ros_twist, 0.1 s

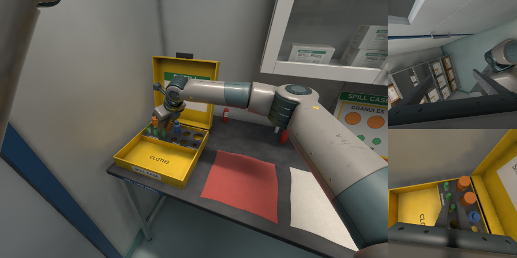R 738 123 88, 35 36 -87, 72 -69 1, 20. L 48 292 666, -63 24 -73, 63 -39 -67, 128. Base. Head -2 36. Camera 143 -3 513, 81 -3 -59, -4 -100 0

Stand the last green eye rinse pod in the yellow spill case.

right_twist: {linear: {x: -0.001, y: 0.006, z: -0.016}, angular: {x: 0.00, y: 0.00, z: 0.00}}
right_gripper: {position: 0.016}
left_twist: {linear: {x: 0.000, y: 0.000, z: 0.000}, angular: {x: 0.00, y: 0.00, z: 0.00}}
left_gripper: {position: 0.128}
cmd_vel: {linear: {x: 0.000, y: 0.000}, angular: {z: 0.00}}
head: {pan: 0.00, tilt: 0.00}
